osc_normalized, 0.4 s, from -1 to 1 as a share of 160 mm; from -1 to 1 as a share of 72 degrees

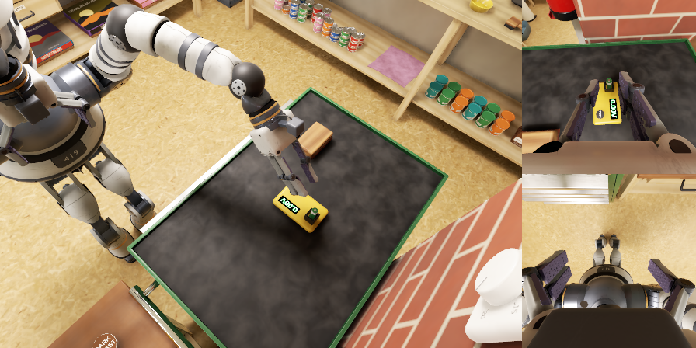R 281 -14 206, 0 0 -100, 0 -100 0, 120. L 663 274 138, 76 -5 -65, -6 -100 0, 32. Camera 786 -44 720, -30 40 -87, 75 66 5

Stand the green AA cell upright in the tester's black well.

[0.000, 0.000, 0.000, 0.000, 0.000, 0.000, -1.00, -0.111, 0.002, 0.062, 0.000, 0.000, 0.000, -0.22]
